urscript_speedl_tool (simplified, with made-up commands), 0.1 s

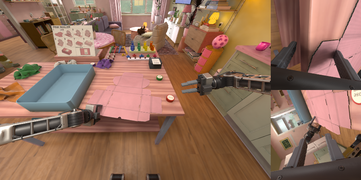R 272 351 364, -93 35 8, 33 93 -14, 40. L -241 532 320, 11 78 62, 12 -63 77, 80. Base. Head 0 45. Camera 1318, 0 71 71, 100 0 0

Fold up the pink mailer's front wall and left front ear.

right: speedl(in_tool([0.000, 0.000, 0.000, 0.00, 0.00, 0.00]), a=5)
right: rq_move(162)
left: speedl(in_tool([0.004, -0.043, -0.045, 0.00, 0.00, 0.00]), a=5)
left: rq_move(93)
set_base([0.000, 0.000, 0.00])
set_head([0.00, 0.00])
